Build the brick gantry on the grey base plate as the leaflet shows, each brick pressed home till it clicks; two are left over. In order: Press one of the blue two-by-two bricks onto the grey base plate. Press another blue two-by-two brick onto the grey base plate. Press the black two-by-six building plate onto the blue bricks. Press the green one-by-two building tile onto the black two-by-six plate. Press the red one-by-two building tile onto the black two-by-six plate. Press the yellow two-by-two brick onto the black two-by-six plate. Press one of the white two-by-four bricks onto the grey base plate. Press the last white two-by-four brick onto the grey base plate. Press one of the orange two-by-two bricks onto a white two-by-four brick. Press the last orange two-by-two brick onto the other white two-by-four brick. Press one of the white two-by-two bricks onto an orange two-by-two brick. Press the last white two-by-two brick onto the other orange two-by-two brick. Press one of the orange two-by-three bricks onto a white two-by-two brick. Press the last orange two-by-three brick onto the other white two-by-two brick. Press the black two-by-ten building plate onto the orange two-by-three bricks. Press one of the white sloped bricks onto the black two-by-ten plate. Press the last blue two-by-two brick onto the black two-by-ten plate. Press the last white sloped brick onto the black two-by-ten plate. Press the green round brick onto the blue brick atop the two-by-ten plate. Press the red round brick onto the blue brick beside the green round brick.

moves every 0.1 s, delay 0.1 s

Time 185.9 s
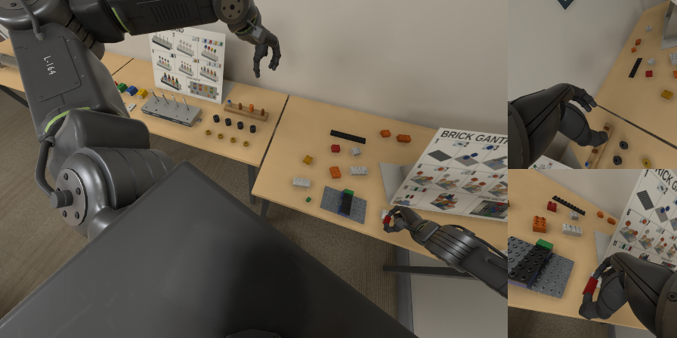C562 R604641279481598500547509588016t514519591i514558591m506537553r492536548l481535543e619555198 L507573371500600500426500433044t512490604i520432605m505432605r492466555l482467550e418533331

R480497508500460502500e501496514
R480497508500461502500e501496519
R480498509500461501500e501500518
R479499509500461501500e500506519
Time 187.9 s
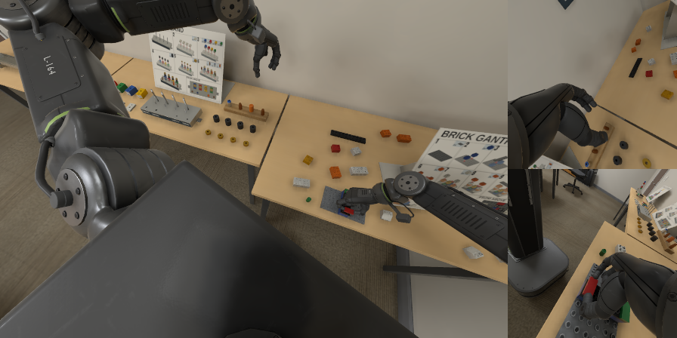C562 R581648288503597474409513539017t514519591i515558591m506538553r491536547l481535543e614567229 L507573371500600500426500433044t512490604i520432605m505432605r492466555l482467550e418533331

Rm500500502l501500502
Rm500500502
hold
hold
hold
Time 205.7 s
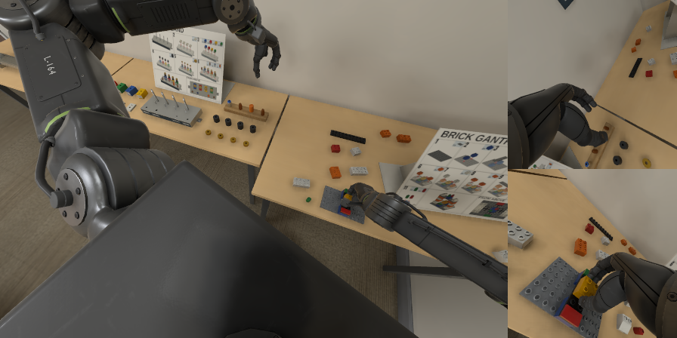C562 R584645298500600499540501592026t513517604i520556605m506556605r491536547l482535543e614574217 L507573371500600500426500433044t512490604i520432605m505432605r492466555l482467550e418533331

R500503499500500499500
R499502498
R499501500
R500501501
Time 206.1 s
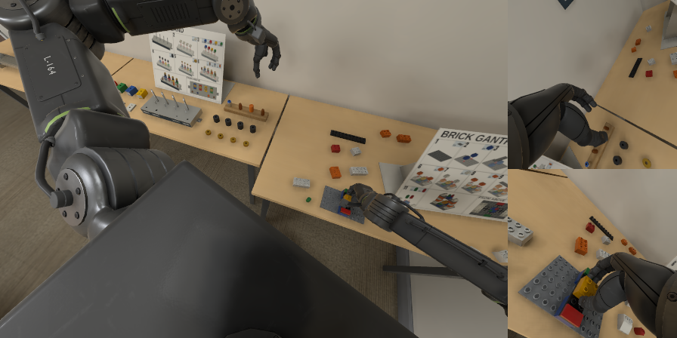C562 R584646298501600499540501592026t513517604i520556605m506556605r491536547l482535543e614575218 L507573371500600500426500433044t512490604i520432605m505432605r492466555l482467550e418533331

R502501501
R503500499
R502500497
R501501496
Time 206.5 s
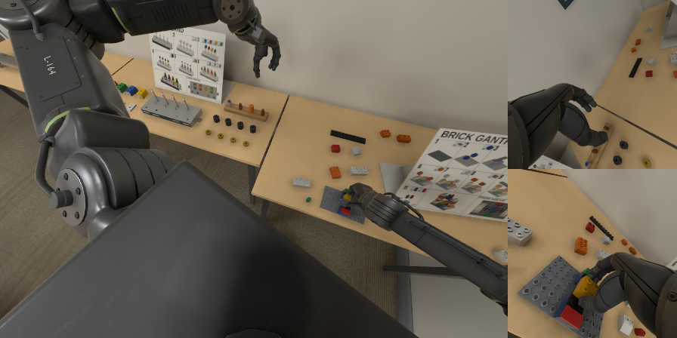C562 R585646298501600499540501592026t513517604i520556605m506556605r491536547l482535543e614575218 L507573371500600500426500433044t512490604i520432605m505432605r492466555l482467550e418533331

R499501497
R499502499t503522494r500501500
R499504500
R499507500
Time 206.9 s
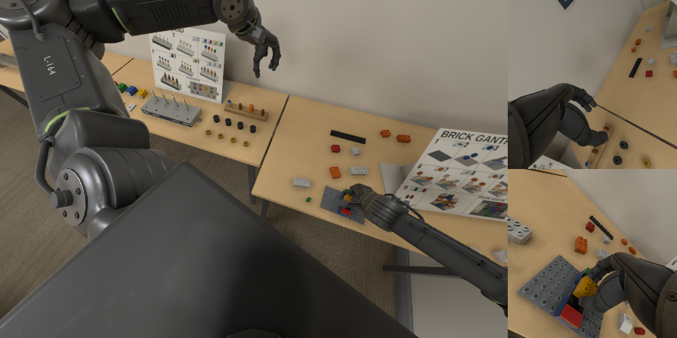C562 R585646298501600499540501592026t513517604i520556605m506556605r491536547l482535543e614575218 L507573371500600500426500433044t512490604i520432605m505432605r492466555l482467550e418533331

R499509499
R500510499
R500509499
hold
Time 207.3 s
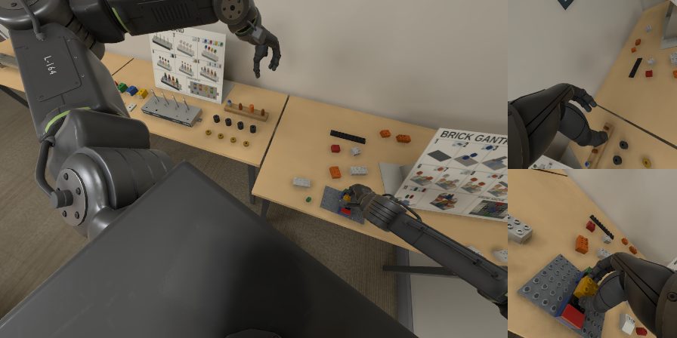C562 R585648299501600499540500592026t513517604i520555604m506555605r491536547l482535543e614576218 L507573371500600500426500433044t512490604i520432605m505432605r492466555l482467550e418533332

Rm499491498
Rt502522494i499491498m499490497
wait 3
R499503499t501512498i500496499m500495498
R499500498t500501500i500501500m500500501
Rt500499500m500501500
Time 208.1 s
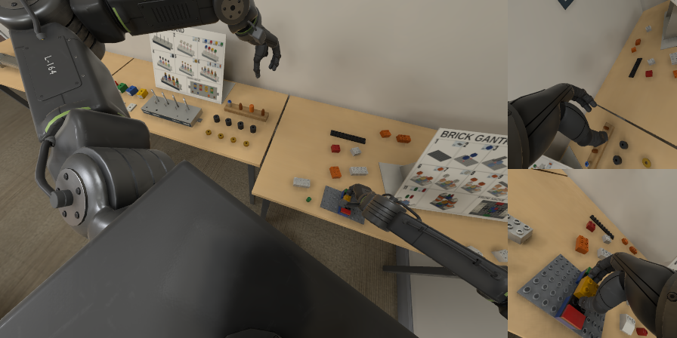C562 R585648298501600499540501591028t512515604i520556604m505556605r491536547l482535543e614576218 L507573371500600500426500433044t512490604i520432605m505432605r492466555l482467550e418533331

R499500499t500499500i500502500m500502500
R500498499t500498500i500502500m500502500
R500495499500499500500t500498500i500503500m500503500
R500486499500496500500t501493500i500511501m500512500r500499503l500499503e504489500
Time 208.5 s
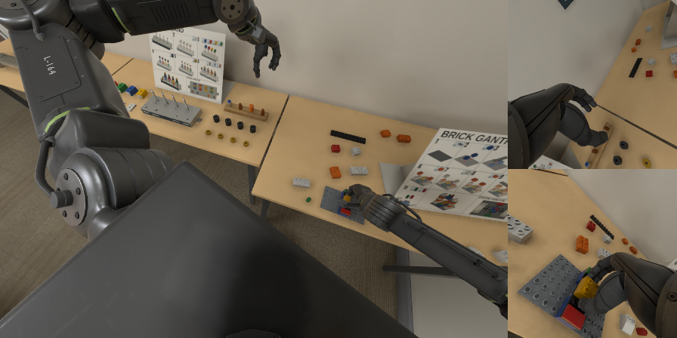C562 R584647298501600499540501592033t512513604i520559604m505559605r491536547l482535543e614576218 L507573371500600500426500433044t512490604i520432605m505432605r492466555l482467550e418533331

R499476499500492500500t501489500i500515501m500517500e507482498
R496466501500483500500t500485500i500519501m500519500r500498506l501499505e510473496
R490459504500473501500t500483499i500518500m500518500r500500503e510467497
R482456508500466501500t500489500i500513500r500501503l500500502e509463502
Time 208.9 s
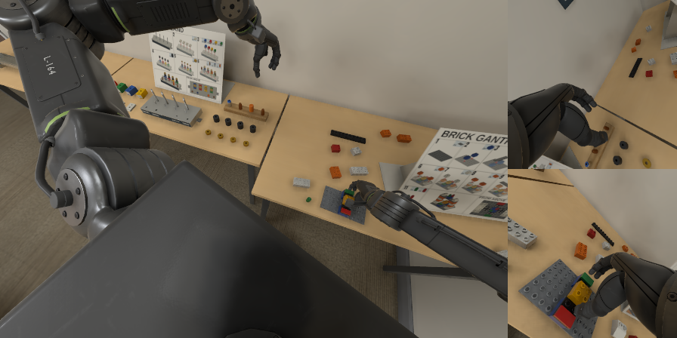C562 R583638299501600499525501597067t512499605i520579606m505579605r491535552l482534547e616568216 L507573371500600500426500433044t512490604i520432605m505432605r492466555l482467550e418533331

R475458513501462501500r500500502l500500501
R467465517501460501500r500500502l500500501
R462473521501460501500
R457483523500460501500r500500501l500500501
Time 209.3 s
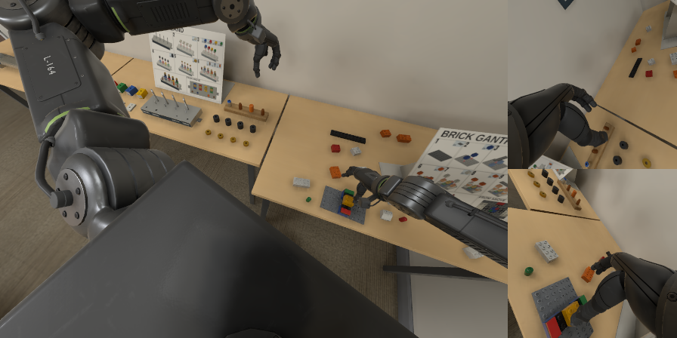C562 R572625305501600500476501597080t513493604i520586606m505585605r491535554l482534549e618558222 L507573371500600500426500433044t512490604i520432605m505432605r492466555l482467550e418533331

R455491525500460501500r500499501
R454502525501460501500
R455511524501460501500
R459521523501460501500
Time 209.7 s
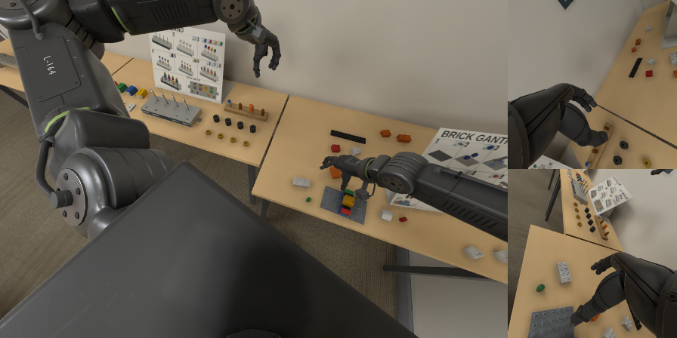C562 R558626313501600500436501577080t513493604i520585606m505585605r491534555l482534549e613553237 L507573371500600500426500433044t512490604i520432605m505432605r492466555l482467550e418533331

R464529520501460500500
R470537516501460501500
R476542512501461501500
R483542506501465502500
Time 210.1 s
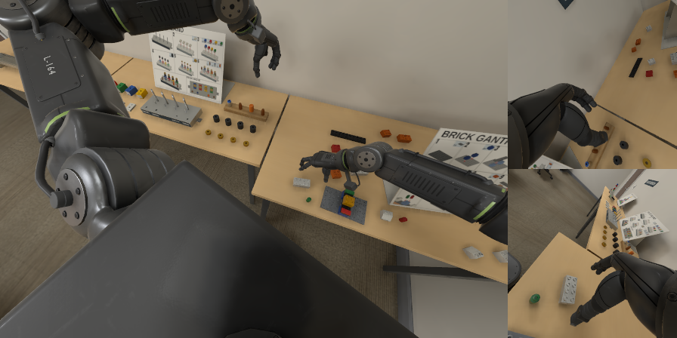C562 R548638318501600499409501542080t513493604i520585606m505585605r491534555l482534549e604565249 L507573371500600500426500433044t512490604i520432605m505432605r492466555l482467550e418533331

R489537503501470501500
R494529500501479501500
R498520499501487500500
R500512499
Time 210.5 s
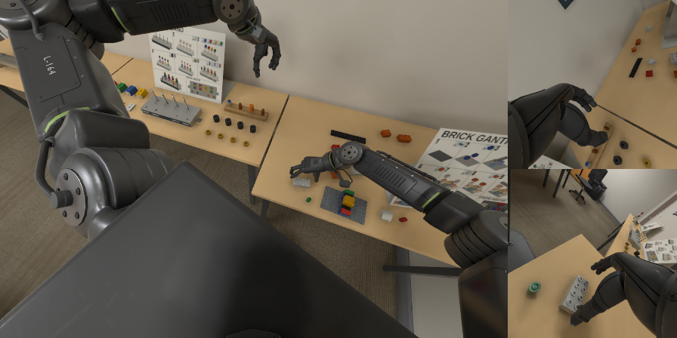C562 R546648319499600500402499519080t513493604i520585606m505585605r491534555l482534549e596576253 L507573371500600500426500433044t512490604i520432605m505432605r492466555l482467550e418533331

hold
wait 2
R500499498
hold
hold
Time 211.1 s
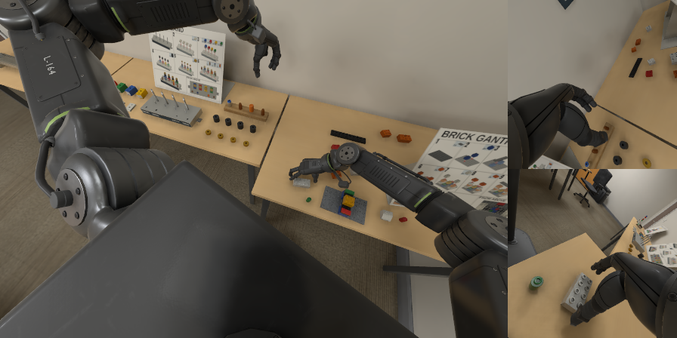C562 R546649319500600500402499519080t513493604i520585606m505585605r491534555l482534549e595577253 L507573371500600500426500433044t512490604i520432605m505432605r492466555l482467550e418533331

R500505497t500505500i500497500m500495500l501499501e498499503
R500510496499500499500e496503502
R500514496t500505500m500495500e494506503
R499514497t500504500i500497500m500495500e493508502
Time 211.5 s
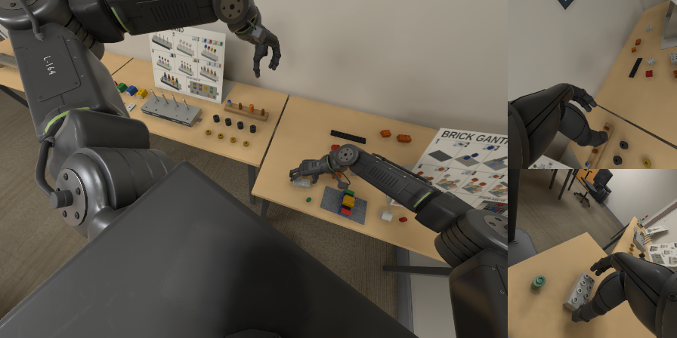C562 R546651319500600500402500519071t513498605i520582606m505580605r492534555l482533550e594578254 L507573371500600500426500433044t512490604i520432605m505432605r492466555l482467550e418533331

R500511498t500505500i500496500m500495500
R500507499t500505500m500495500
Rt500505500i500497500m500495500
Rt500499500i500497500m501500500
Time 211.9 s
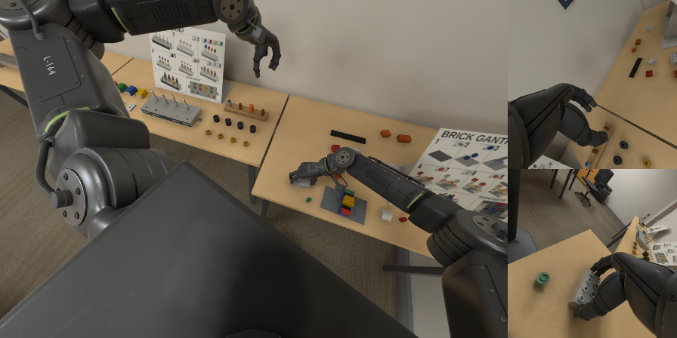C562 R546654318500600499402500519062t513502604i520578606m505576605r492534555l482533550e593579254 L507573371500600500426500433044t512490604i520432605m505432605r492466555l482467550e418533331

Ri500497500
Ri500497500
Ri500497500
Ri500497500
Rt500505500i500499500m499498500
Rt500514500i500496500m499493499r500500498l500500498
Rt501522499i500492500m499490499
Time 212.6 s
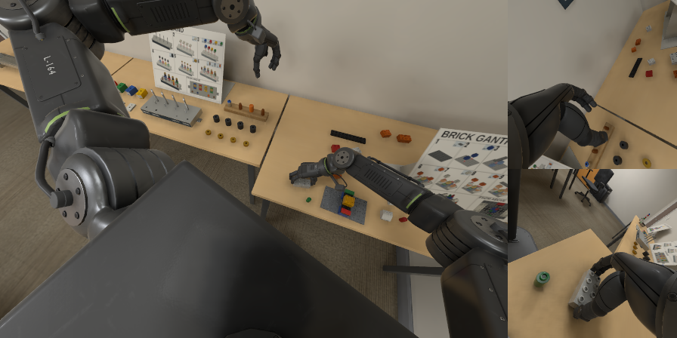C562 R546655318500600499402501519060t513503604i520575606m505575605r492534554l482533549e593579254 L507573371500600500426500433044t512490604i520432605m505432605r492466555l482467550e418533331

Rt501522499i499490500m500489499r500500497l501500498
R500493498500499500500t501523499i499488500m500488499l501500498
R499483498500497500500t501522498r500500498
R496469493501493500500r500500498l500500498
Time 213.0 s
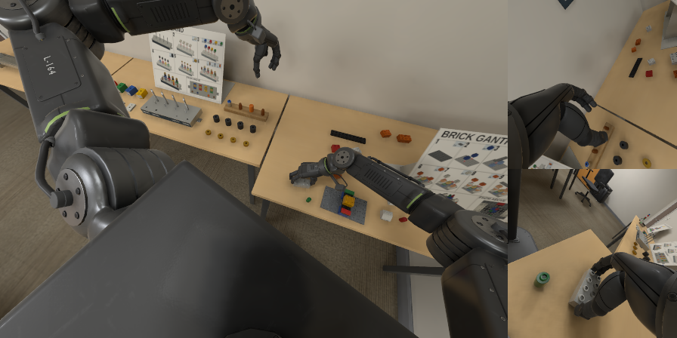C562 R546652318501600499401501517058t513504605i519574606m505575605r492534552l483533547e593578254 L507573371500600500426500433044t512490604i520432605m505432605r492466555l482467550e418533331

R490457486501486500500r500500498l500500498
R483453475500480500500e513474500
R475456464499476500500r500500498l500501498e511475500
R468464455499475500500e509480499
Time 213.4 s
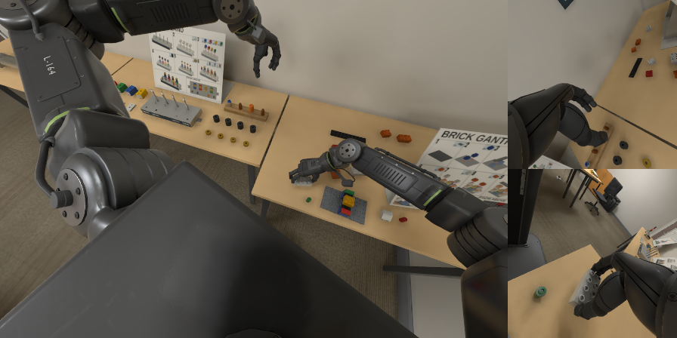C562 R540638310501600500400501496058t513504605i519574606m505575605r492534550l482533545e598571254 L507573371500600500426500433044t512490604i520432605m505432605r492466555l482467550e418533331

R464472449499474501500e505484501
R462480446499474501500r500501498l500501499
R460486443499474501500
R459492443499474500500
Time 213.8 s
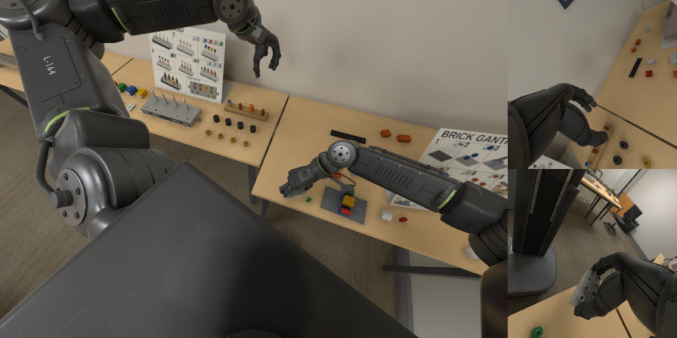C562 R530632296501600500404501471058t513504605i519574606m505575605r492534548l482534544e599566254 L507573371500600500426500433044t512490604i520432605m505432605r492466555l482467550e418533331

R459497442499474500500e490500511
R462502446499475500500e486503514
R467506452499478501500e484506514
R475509463499483501500t500522498r500501499l500501499
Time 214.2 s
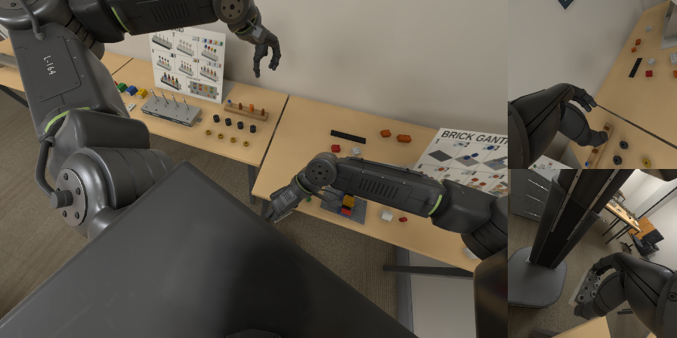C562 R516632277501600500418501443058t513504605i519574606m505575605r492535548l482534543e596566257 L507573371500600500426500433044t512490604i520432605m505432605r492466555l482467550e418533331

R483511475499488501500
R490509485499493500500
R496506493500496500500
hold
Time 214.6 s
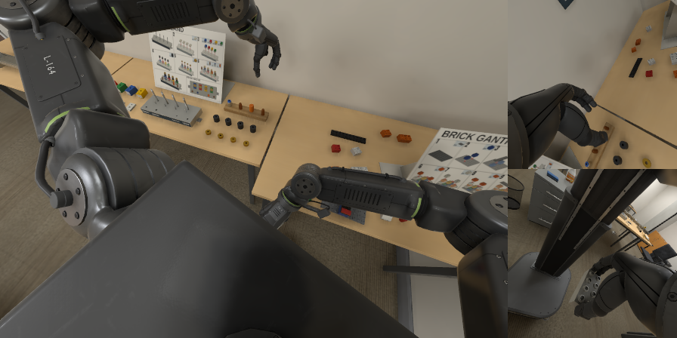C562 R513635272501600500423500437058t512504605i519574606m505575605r492535547l482535543e593569260 L507573371500600500426500433044t512490604i520432605m505432605r492466555l482467550e418533331

hold
hold
hold
B502497500
B508488499
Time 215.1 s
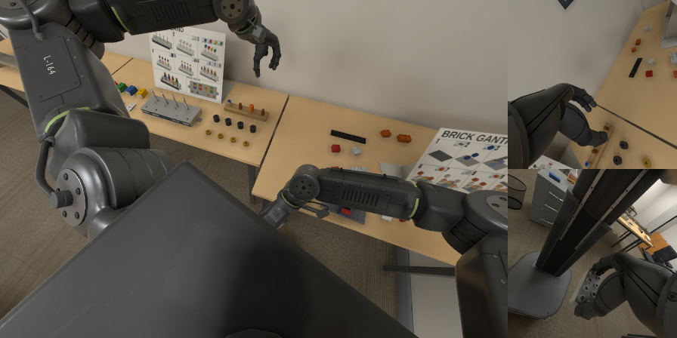C562 R513635272501600500423501436058t512504605i519574606m505575605r492535547l482535543e593569260 L507573371500600500426500433044t512490604i520432605m505432605r492466555l482467550e419533331

B515476499
B523465498
B529456497
B532450497
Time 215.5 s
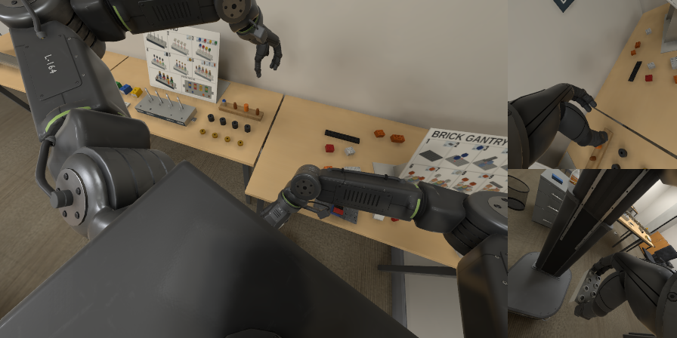C562 R514635272501600500423501436058t512504605i519574606m505575605r492535547l482535543e598569259 L508573371500600500426500433044t512490604i520432605m505432605r492466555l482467550e424532331

R500499499 B533449497
B531452498
B527458498
B521467498
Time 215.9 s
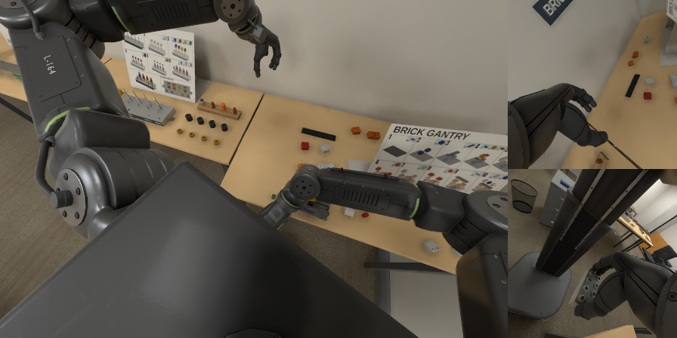C562 R512635272500600500423500436058t512504605i519574606m505575605r492535547l482535543e591569260 L506573371500600500426500433044t512490604i520432605m505432605r492466555l482467550e417533331

B514479498
B507491499
B508496500
B517494500
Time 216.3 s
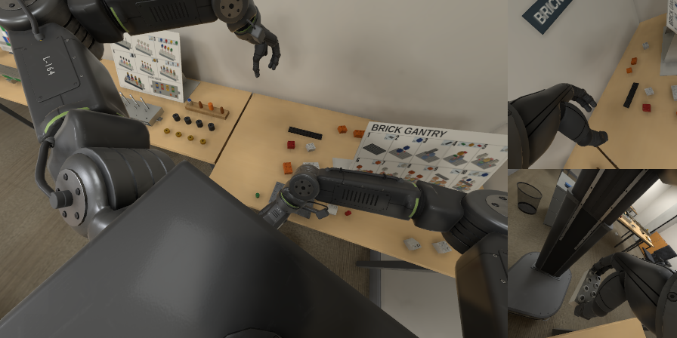C562 R512634272501600500423501436058t512504605i519574606m505575605r492535547l482535542e592569260 L507572371500600500426500433044t512490604i520432605m505432605r492466555l482467550e417533331

B529488500
B539483500
B547480500
B551479499
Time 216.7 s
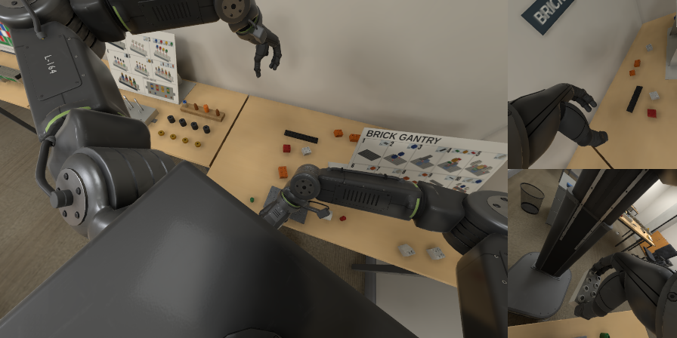C562 R513635273501600500423500436058t512504605i519574606m505575605r492535547l482535542e593569260 L508573371500600500426500433044t512490604i520432605m505432605r492466555l482467550e419532332

B552479499
B549480500
B544482500
B536485500
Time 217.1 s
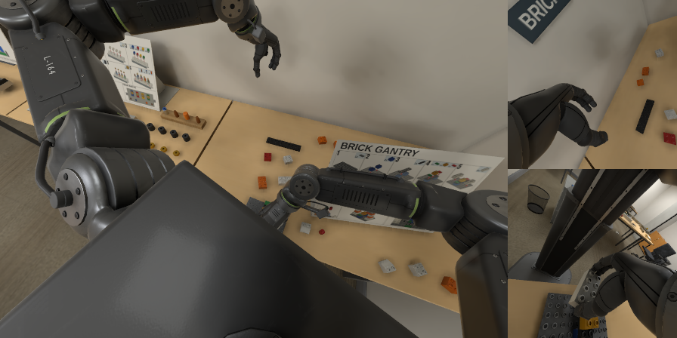C562 R513635272501600500423500436058t512504605i519574606m505575605r492535547l482535543e594569260 L507573371500600500426500433044t512490604i520432605m505432605r492466555l482467550e420533331

B526489499
B514494500
hold
hold
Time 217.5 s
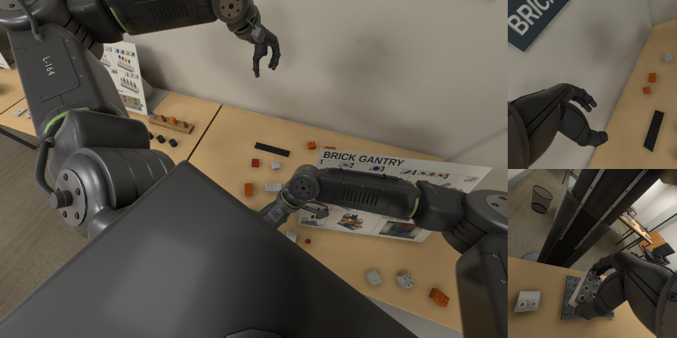C562 R512635272500600500423500436058t512504605i519574606m505575605r492535547l482535542e591569259 L506573370500600500426500433044t512490604i520432605m505432605r492466555l482467550e416533330

hold
hold
hold
hold
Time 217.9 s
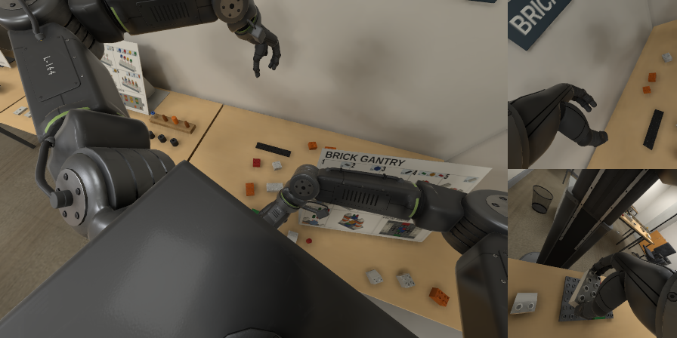C562 R513635272501600500423501436058t512504605i519574606m505575605r492535547l482535542e593569260 L507573371500600500426500433044t512490604i520432605m505432605r492466555l482467550e419533331

hold
hold
R499499498500495500500
R499500499500490500500
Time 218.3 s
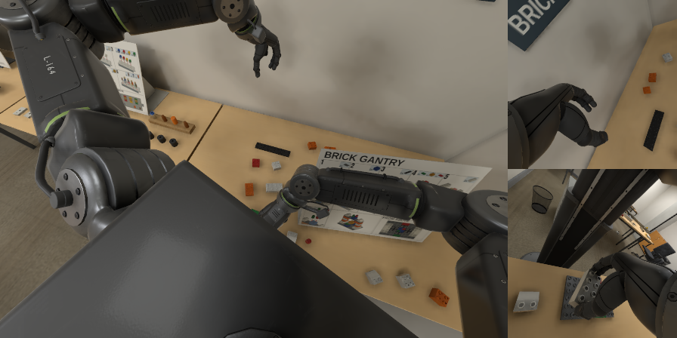C562 R513635272501600500423500436058t512504605i519574606m505575605r492535547l482535542e592569260 L507573371500600500426500433044t512490604i520432605m505432605r492466555l482467550e418533331

R499509499500482500500
R498519499500477500500
R498527498500474500500
R499528498500474500500
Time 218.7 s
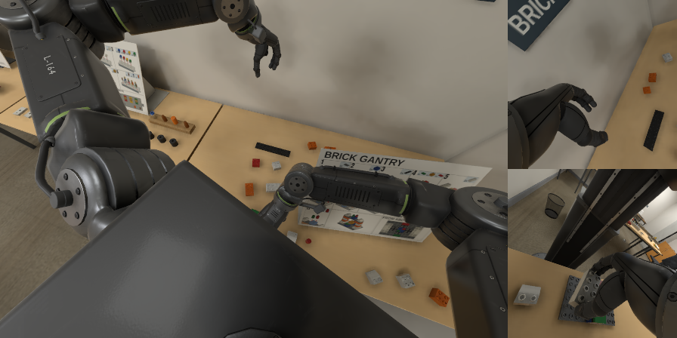C562 R512638272501600500437500422058t512504605i519574606m505575605r492535547l482535542e587572263 L507573371500600500426500433044t512490604i520432605m505432605r492466555l482467550e418533331

R499525499500479500500
R500521499500484500500
R500516499501490500500e488505505
R501512498
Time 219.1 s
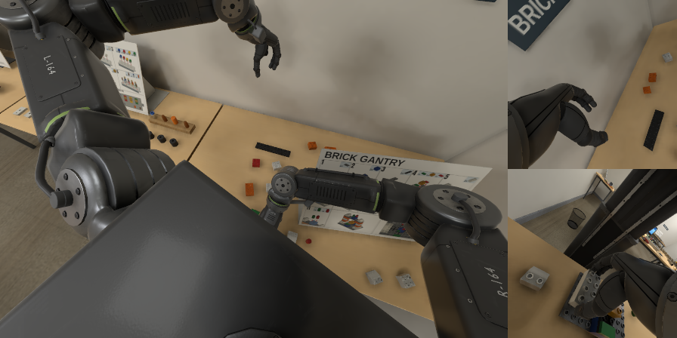C562 R512647272500600499458499409058t512504605i519574606m505575605r492535547l482535542e581576265 L507573371500600500426500433044t512490604i520432605m505432605r492466555l482467550e418533331

R501509498
R500505499
R500503499
hold
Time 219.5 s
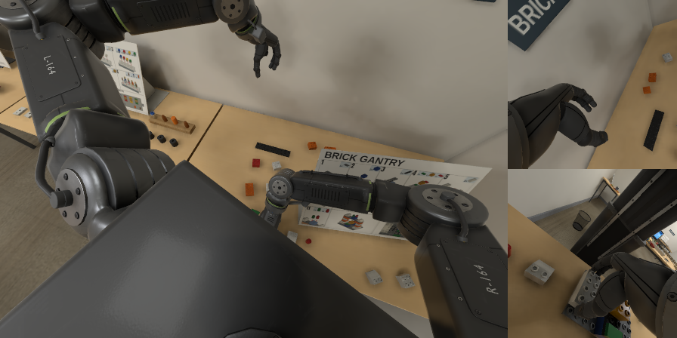C562 R512649272500600500460500408058t512504605i519574606m505575605r492535547l482535542e580577266 L507573371500600500426500433044t512490604i520432605m505432605r492466555l482467550e418533331

Rt502522498r499501500
hold
hold
hold
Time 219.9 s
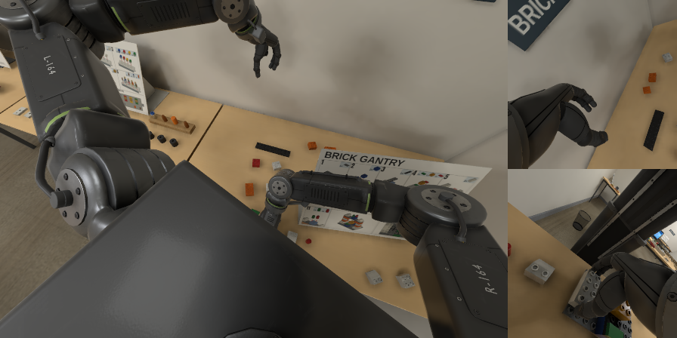C562 R512650272500600500460500408058t513504605i519574606m505575605r491536547l481535542e580577266 L507573371500600500426500433044t512490604i520432605m505432605r492466555l482467550e418533331

hold
R498502498
R495504496499501500500e497509497
R495505496
R496504497
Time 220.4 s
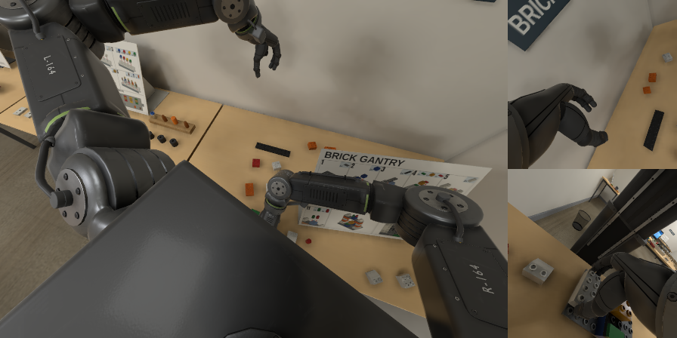C562 R511651272501600499459499409058t513504605i519574606m505575605r491536547l481535542e579579265 L507573371500600500426500433044t512490604i520432605m505432605r492466555l482467550e418533331

R499503498
R501503499
R501502498
R500501497
